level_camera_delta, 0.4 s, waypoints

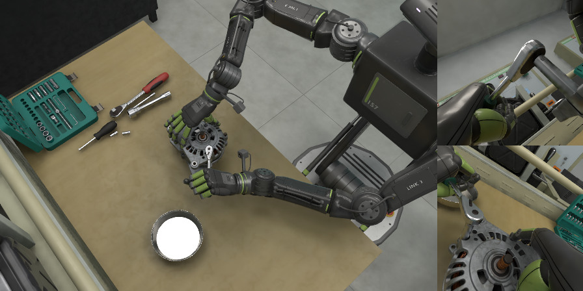R -75 1117 636, -4 99 -15, -87 -11 -48, 96, tips 8 -28 115, 32 104 124, 3 113 123, -20 120 114, -39 123 84. L -100 1084 447, -91 34 -24, 35 94 0, 0, tips 25 -67 106, 21 -45 62, 6 -40 64, -9 -36 61, -17 -33 53. Camera 1968, -1 88 47, 100 1 0

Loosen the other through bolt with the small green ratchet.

R499506503499510501500t514517508i499487503m497484502r493480506l500500500 L510502492498484501500t502483485i499505499m500498498r500499493l501497496
